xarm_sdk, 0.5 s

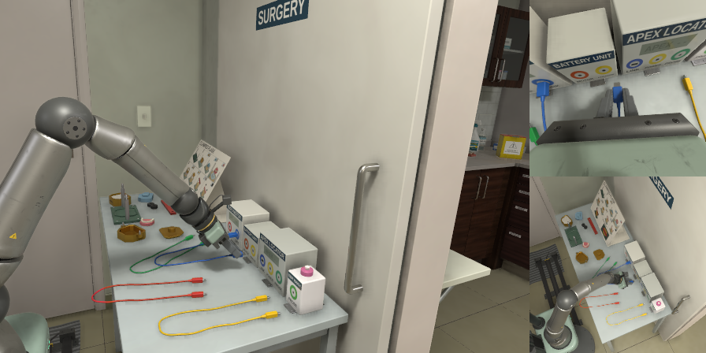R 628 125 62, 65 -11 -75, -16 -99 1, 17. Camera 232 -765 549, 46 85 -25, 88 -46 5
arm.set_servo_cartesian([627.8, 124.6, 62.5, 179.5, -41.5, -8.6])
arm.set_gripper_position(132)

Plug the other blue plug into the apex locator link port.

arm.set_servo_cartesian([647.8, 75.6, 57.6, 179.8, -41.5, -1.4])
arm.set_gripper_position(0)
